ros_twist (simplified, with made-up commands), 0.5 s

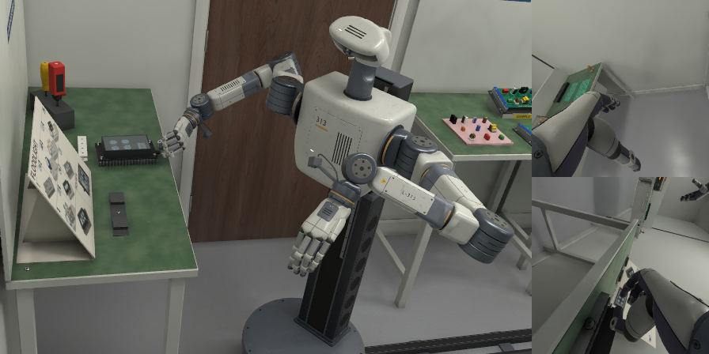R 253 -555 44, 76 -46 -46, 52 86 0, 8, tips 18 31 106, 18 64 108, 6 43 74, -10 40 65, -21 39 59. L 524 218 246, 0 0 -100, -100 0 0, 96, tips 15 12 123, 21 -106 124, 4 -106 125, -13 -107 122, -28 -104 102. Base. Camera 1523 749 1130, -70 -48 -53, -63 76 14

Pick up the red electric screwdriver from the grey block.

right_twist: {linear: {x: 0.000, y: 0.000, z: 0.026}, angular: {x: 0.00, y: 0.00, z: 0.00}}
right_gripper: {position: 0.008}
right_thumb: {thumb_x: 0.000, thumb_y: 0.000, thumb_z: 0.000}
right_index: {index_x: 0.000, index_y: 0.000, index_z: 0.000}
right_middle: {middle_x: 0.000, middle_y: 0.000, middle_z: 0.000}
right_ring: {ring_x: 0.000, ring_y: 0.000, ring_z: 0.000}
right_little: {little_x: 0.000, little_y: 0.000, little_z: 0.000}
left_twist: {linear: {x: 0.000, y: 0.000, z: 0.000}, angular: {x: 0.00, y: 0.00, z: 0.00}}
left_gripper: {position: 0.096}
left_thumb: {thumb_x: 0.000, thumb_y: 0.000, thumb_z: 0.000}
left_index: {index_x: 0.000, index_y: 0.000, index_z: 0.000}
left_middle: {middle_x: 0.000, middle_y: 0.000, middle_z: 0.000}
left_ring: {ring_x: 0.000, ring_y: 0.000, ring_z: 0.000}
left_little: {little_x: 0.000, little_y: 0.000, little_z: 0.000}
cmd_vel: {linear: {x: 0.000, y: 0.000}, angular: {z: 0.000}}
